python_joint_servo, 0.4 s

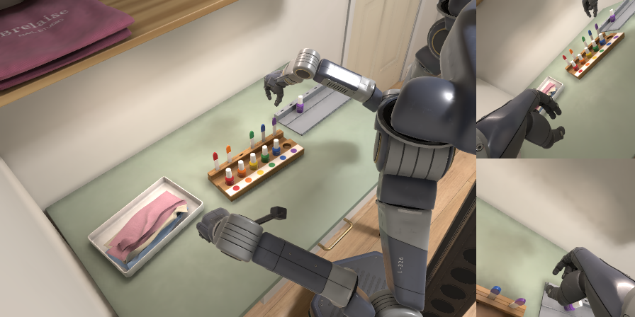R joints 21 25 -36 95 -12 -81 40, 563 -206 149, 11 -4 -99, 91 -41 12, 12, tips 15 28 125, 15 66 125, 7 44 74, -10 41 66, -21 39 60. L joints 106 40 -82 108 69 -76 -39, 394 349 158, 8 -4 -100, -86 50 -9, 21, tips 15 -28 124, 23 -65 125, 6 -65 125, -10 -40 66, -21 -39 59. Torso joints 615. Base. Camera 64 702 895, 43 -57 -70, -84 -53 -8
right.servo_j([0.362, 0.442, -0.634, 1.660, -0.216, -1.417, 0.696])
right.gripper.move(0.012)
right.move_thumb(0.015, 0.028, 0.125)
right.move_index(0.015, 0.066, 0.125)
right.move_middle(0.007, 0.044, 0.074)
right.move_ring(-0.010, 0.041, 0.066)
right.move_little(-0.021, 0.039, 0.060)
left.servo_j([1.851, 0.698, -1.424, 1.881, 1.199, -1.324, -0.689])
left.gripper.move(0.021)
left.move_thumb(0.015, -0.028, 0.124)
left.move_index(0.023, -0.065, 0.125)
left.move_middle(0.006, -0.065, 0.125)
left.move_ring(-0.010, -0.040, 0.066)
left.move_little(-0.021, -0.039, 0.059)
torso.move(0.615)
base.move(0.000, 0.000, 0.000)

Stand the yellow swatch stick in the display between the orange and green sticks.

right.servo_j([0.570, 0.399, -0.590, 1.711, -0.090, -1.354, 0.460])
right.move_index(0.014, 0.067, 0.125)
right.move_middle(0.007, 0.044, 0.073)
right.move_little(-0.021, 0.039, 0.059)
left.servo_j([1.851, 0.698, -1.425, 1.880, 1.198, -1.323, -0.689])
left.gripper.move(0.022)
left.move_index(0.024, -0.066, 0.125)
